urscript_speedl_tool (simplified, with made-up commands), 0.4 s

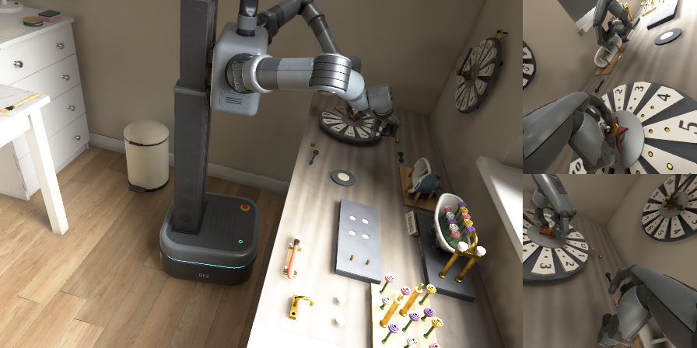R 541 652 1171, 1 100 0, 85 0 53, 21, tips 17 20 108, 26 72 109, 6 44 75, -13 40 67. L 519 706 1436, 1 100 0, -65 0 76, 10, tips 17 -28 107, 25 -64 109, 6 -45 63, -13 -42 57. Base. Camera 1530, 9 60 80, 99 -15 0

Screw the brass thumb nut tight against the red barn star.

right: speedl(in_tool([0.000, 0.000, 0.000, 0.00, 0.00, 0.00]), a=5)
right: rq_move(198)
right: set_thumb([0.000, 0.000, 0.000])
right: set_index([0.000, 0.000, 0.000])
right: set_middle([0.000, 0.000, 0.000])
right: set_ring([0.000, 0.000, 0.000])
left: speedl(in_tool([0.003, -0.005, 0.000, 0.01, 0.00, 1.02]), a=5)
left: rq_move(255)
left: set_thumb([0.000, 0.000, 0.000])
left: set_index([0.000, 0.000, 0.000])
left: set_middle([0.000, 0.000, 0.000])
left: set_ring([0.000, 0.000, 0.000])
set_base([0.000, 0.000, 0.000])
